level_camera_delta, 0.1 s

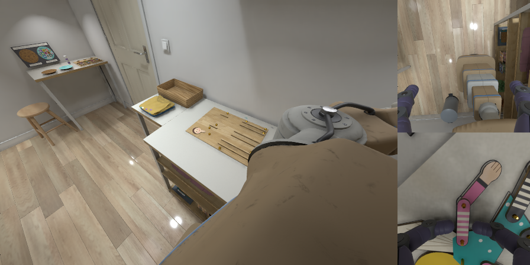R 608 565 316, 0 100 0, -98 0 -21, 22, tips 0 -20 131, 0 18 131. L -375 175 43, 0 100 0, 64 0 77, 126, tips 0 75 146, 0 -74 147. Base. Head -50 45. Camera 584, 0 71 71, 100 0 0

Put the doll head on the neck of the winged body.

R500500500500500500502t500499500i500501500 L500500500 E501500
